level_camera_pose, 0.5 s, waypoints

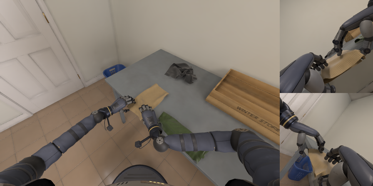R 16 610 338, -22 74 63, -24 -67 70, 52, tips 15 14 124, 21 81 125, 4 82 125, -13 82 122, -28 84 109. L -60 618 403, 58 70 42, -57 72 -40, 58, tips 15 -10 124, 21 -84 125, 4 -84 125, -13 -83 122, -27 -85 109. Base. Head 0 50. Camera 616, 0 77 64, 100 0 0
R504653334478574563476433570052t500500500i500500500m500500500r500500500l500500500 L485655351558570542443572460058t500500500i500500500m500500500r500500500l500500500 B500500500 E500500

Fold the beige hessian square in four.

R500653338478574563476433570044t500502501i500496500m500497500r500492500l500493500 L488654353558570542443572460047t500493500i500506500m500503500r500508500l500508500
